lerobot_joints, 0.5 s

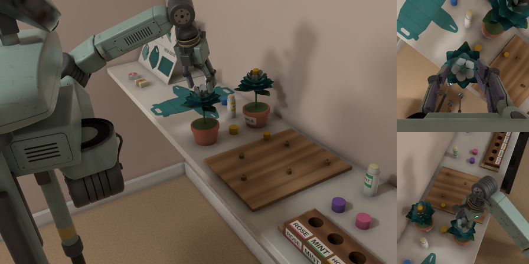R joints -102 107 61 108 80 102 -61, 562 336 205, 20 23 -95, 76 -65 0, 58. Torso joints 613. Camera 316 -689 633, 19 85 -49, 96 -26 -9
{"j1.pos": -102.1, "j2.pos": 106.8, "j3.pos": 61.4, "j4.pos": 108.4, "j5.pos": 79.5, "j6.pos": 101.9, "j7.pos": -60.7, "grip.pos": 49, "t1.pos": 612.8}

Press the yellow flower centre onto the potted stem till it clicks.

{"j1.pos": -100.6, "j2.pos": 109.0, "j3.pos": 60.0, "j4.pos": 105.2, "j5.pos": 77.9, "j6.pos": 103.4, "j7.pos": -59.9, "grip.pos": 30, "t1.pos": 612.8}
